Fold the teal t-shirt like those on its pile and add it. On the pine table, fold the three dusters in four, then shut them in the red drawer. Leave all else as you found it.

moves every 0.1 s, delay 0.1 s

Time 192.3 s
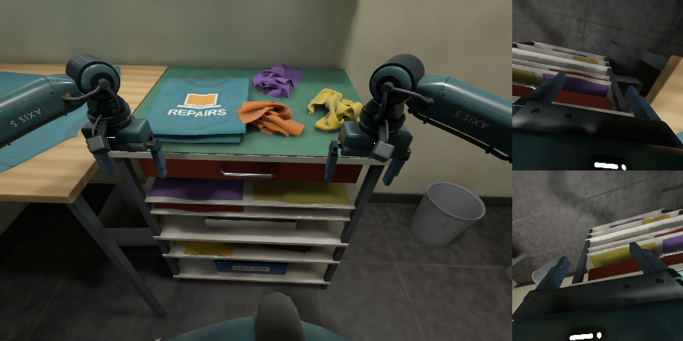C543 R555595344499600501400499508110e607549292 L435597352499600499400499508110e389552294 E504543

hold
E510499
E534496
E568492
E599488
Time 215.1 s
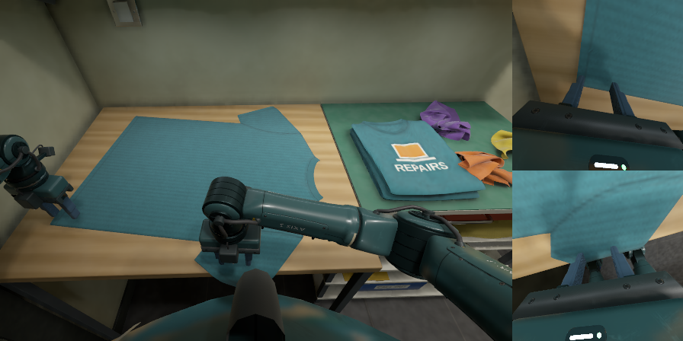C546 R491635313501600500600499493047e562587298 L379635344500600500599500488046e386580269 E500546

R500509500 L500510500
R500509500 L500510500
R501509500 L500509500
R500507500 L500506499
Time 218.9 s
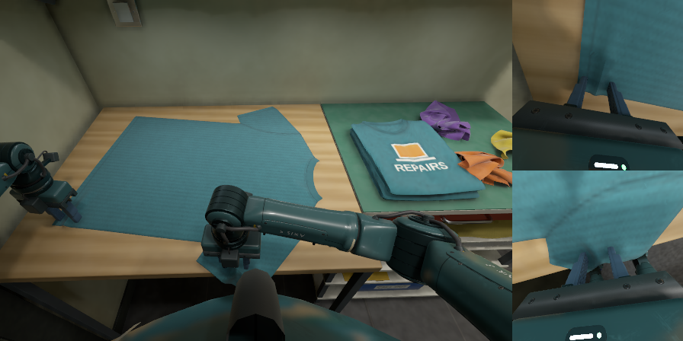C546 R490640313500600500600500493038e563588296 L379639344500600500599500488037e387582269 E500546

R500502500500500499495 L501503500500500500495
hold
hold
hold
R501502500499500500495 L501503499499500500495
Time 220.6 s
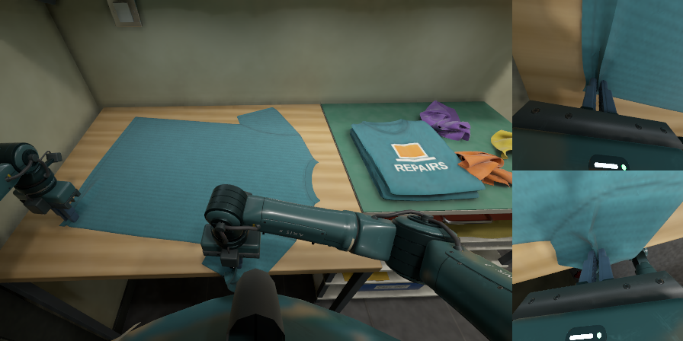C546 R490640314500600500600500493006e563588297 L381639344500600500599500488006e387582269 E500546

L504503499
hold
L502503500
hold
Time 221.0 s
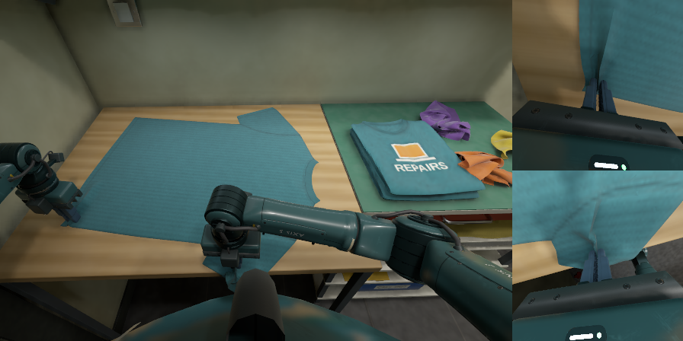C546 R490640313500600500600500493004e562588297 L382639344499600500599501488006e387582269 E500546

hold
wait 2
R501499499 L501500499e501503498
R501495499 L501496498e500502497
R501487499 L500489496
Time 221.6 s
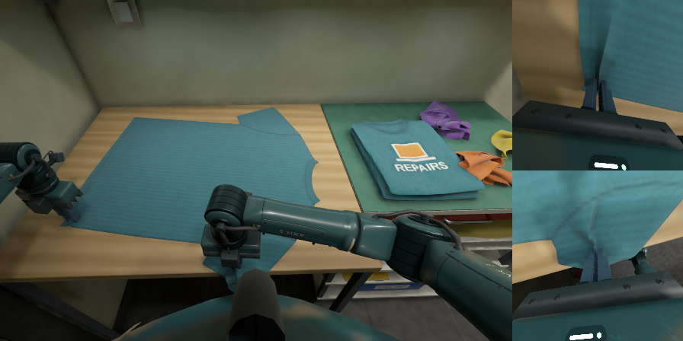C546 R491639313500600500600500493004e562588296 L383639343500600500599500488006e388582269 E500546

R501481497 L499484495
R501481496 L499485493
R501483496 L500488492500499500500
R502484496500499500500e503491506 L500489491500498500500
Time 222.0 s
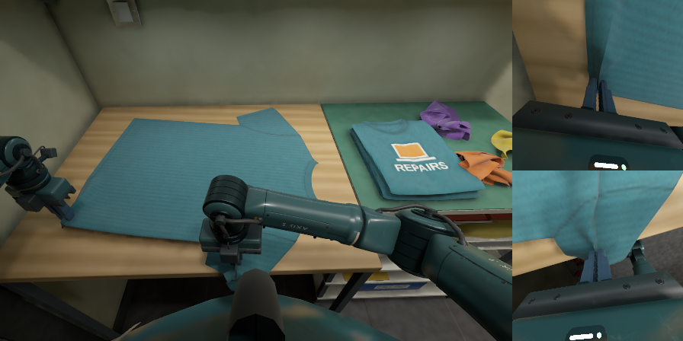C546 R491632312500600500600500493004e563586298 L383633341500600500599500488006e385581266 E500546

R503485495e505487509 L501490490
R504486494499499500500e505488508 L502491489500498499500
R504486493499498500500e505488508 L503492487
R504487492e506485509 L502492486500498500500
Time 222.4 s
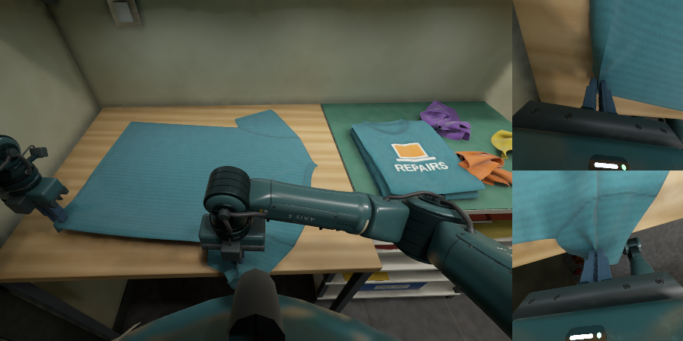C546 R492625310500600500600500495004e565582301 L383629336500600500600500491006e382580262 E500546

R504487491500499500500e506482510 L503492485
R505487491500499500500e506483509 L504493483500498500500
R506488491499498499500e505488506 L505494482
R506489490e505488505 L505494481499498500500
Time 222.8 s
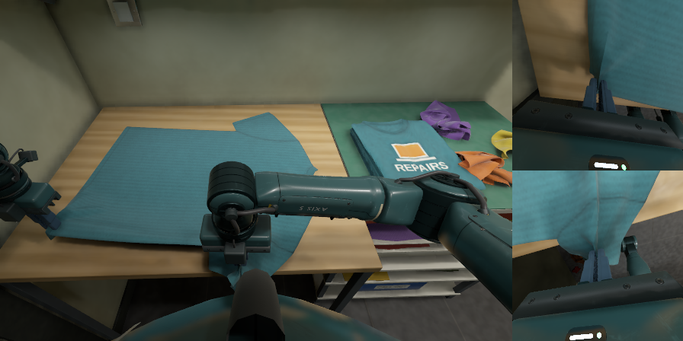C546 R494619306500600500600500497004e568574305 L385625329500600500600500493006e379578255 E500546

R506489489500499500500e506485506 L505494480499498500500
R506490488500498500500e506489504 L505495478500498500500
R507491487e506494502 L507495477500498500500
R508492487500499500500e506491503 L507496476500498500500e495494479
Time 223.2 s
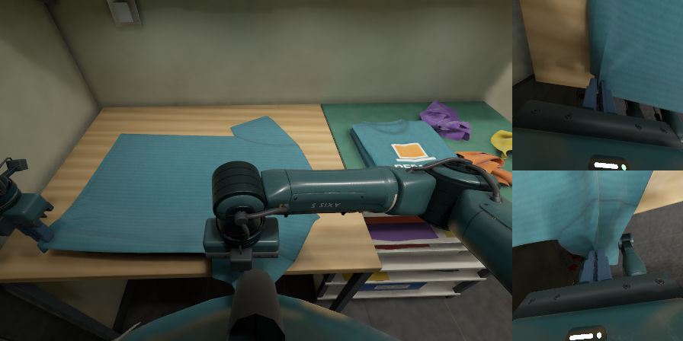C546 R497614300500600500600500500004e570569307 L387623319500600500600500496006e376575247 E500546

R508493486500498500500e506486505 L507497475
R508494485e505490503 L508498473499498500500
R508495486500499500500 L507499474
R506496489500499500500 L506499479
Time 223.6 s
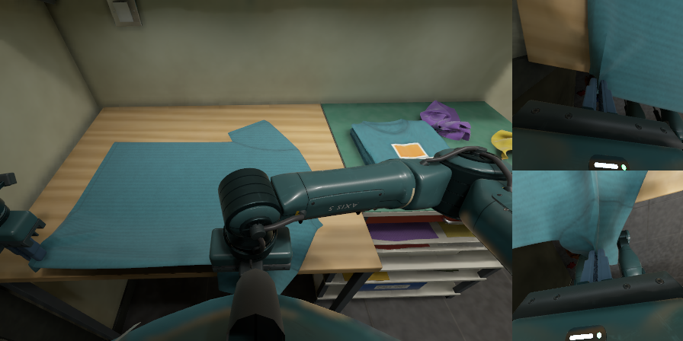C546 R500611294500600500600500501004e573565308 L391621308499600500600501499006e373572236 E500546

R504498493 L504500487500499499500
L501500494
R501500499
hold
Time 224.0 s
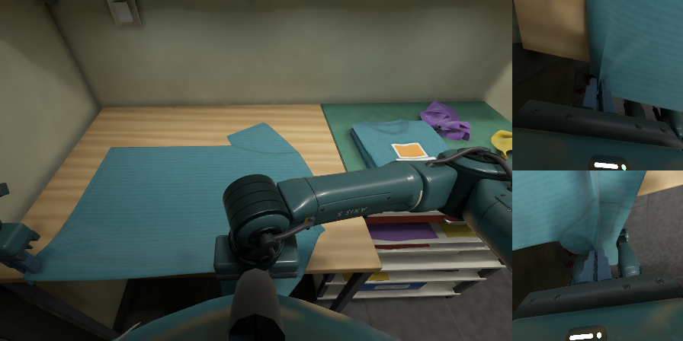C546 R502610291500600500600500502004e574565308 L392621303500600500600500500006e374572230 E500546

R500500500
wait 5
R500498503 L500500502
R499496507499499500500 L500500504499500501500
R499494513 L501499508498500500500
R499492518498500500500 L500498511498500500500
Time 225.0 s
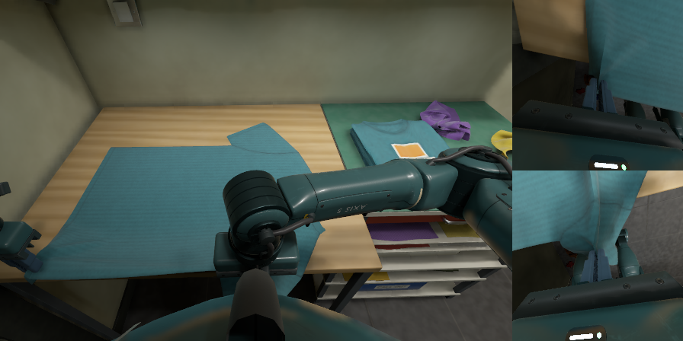C546 R502609293500600499600500503004e574564308 L392621304500600499600500500006e374572232 E500546

R499491521498500500500 L500498513498500500500
R499492522498500500500 L500499513498500500500
R499495521498500500500 L500500512498500500500
R499497521498499500500 L500500512498500500500
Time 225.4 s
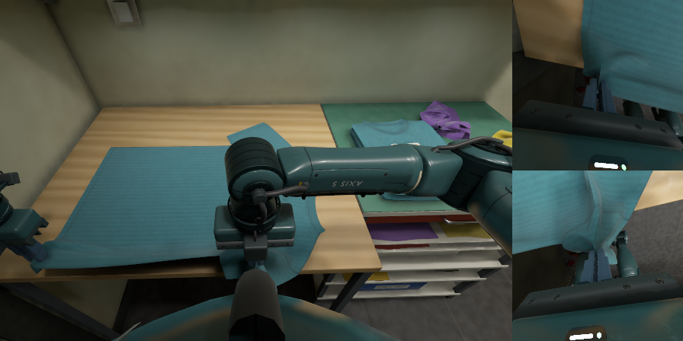C546 R501606302500600496600500503004e575561309 L392621309500600496600500500006e373571239 E500546

R499499522497499500500 L500500512497500500500
R499500523497500500500 L500500512497500500500
R499500522497500500500 L500501512497500500500e504503518
R499500522497500500500 L500501512497500500500e504502519
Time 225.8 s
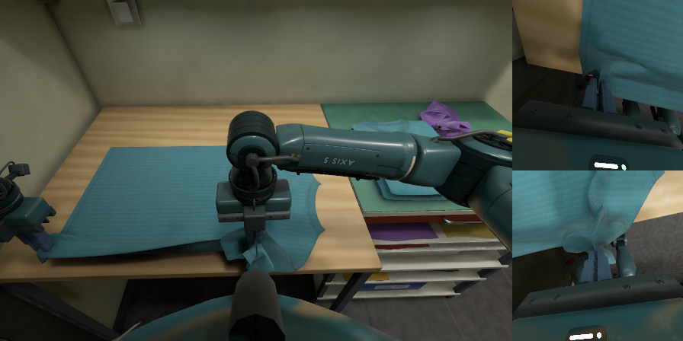C546 R501605311500600492600500504004e574560310 L392621315500600492600500500006e375573246 E500546

R499500522497500500500 L500501512497500500500e504502518
R499501522497500500500 L500502512496500500500e505501518
R499501522497500500500 L500502512497500500500e505501518
R500502521497500500500 L501502511497500500500e505501516
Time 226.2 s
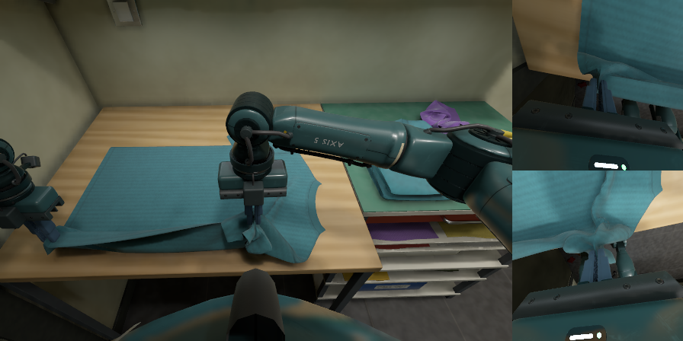C546 R501606321500599487600500504004e572559311 L392621320500599486600500500006e376574255 E500546

R500504520497500500500 L500503510497500500500e505501516
R499506520497500500500 L500504511497500500500e506501515
R499509521497500500500 L500506510497500500500e506501515
R500511520497500500500 L500506510497500501500e506500515
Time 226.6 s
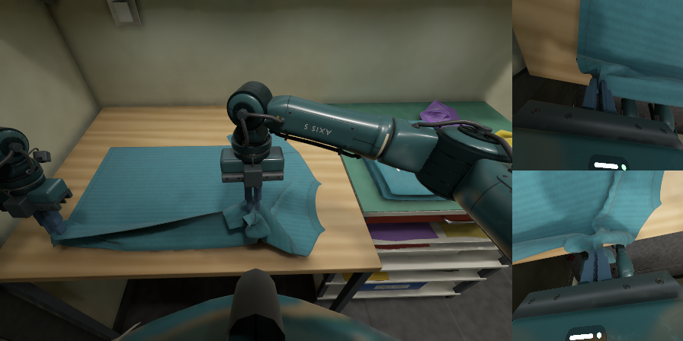C546 R501607331500598481600501504004e568558311 L392623325500598481600500500006e379574262 E500546

R500513519497500500500 L501507510497500500500e506500515
R499514518498500500500 L501507509497500500500e506499514
R499515517498500500500 L501508508497500500500e506499513
R500515516498500500500 L500508507497500500500e506500512
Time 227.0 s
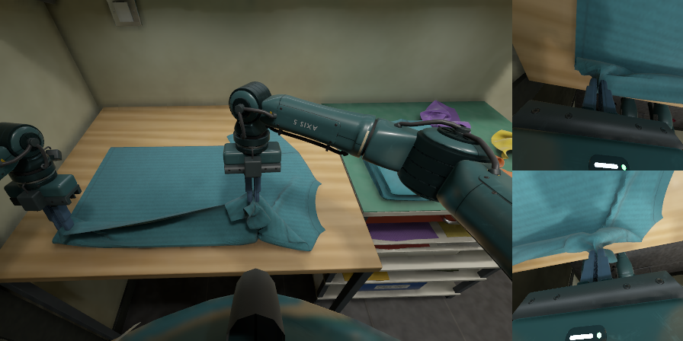C546 R500613339500597476600501503004e562559312 L393626329500597476600500500006e382574268 E500546

R500515515498500500500 L500508507498500500500e506500511
R500516514498501500500 L500508507498500501500e506499511
R500516513498501500500 L500508506498500501500
R500517513498500500500 L501509506498500500500
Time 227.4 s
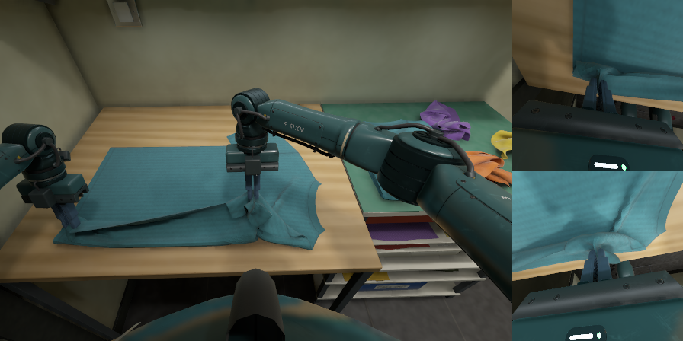C546 R501620346500596472600501503004e555560311 L393629332499596472600501500006e385574273 E500546

R500518513498500500500 L500509506498499500500
R500519512498501500500 L501510505497499500500
R501518511 L500510504
R501516509499500499500 L500509504498500501500
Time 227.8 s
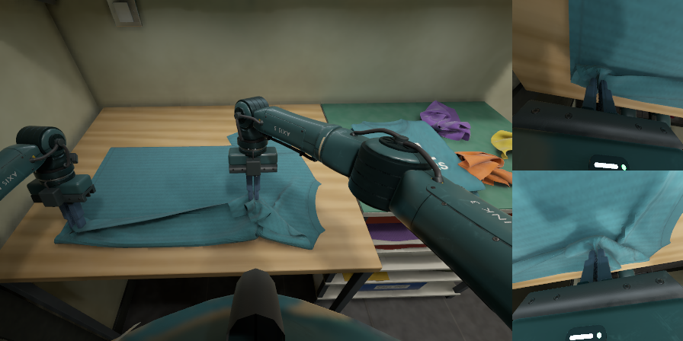C546 R501629351500595468600501502004e544561310 L393634335500595468600501501006e388575278 E500546

R501510505 L500507503
R501504502 L500506502499500500500
L500504501
hold
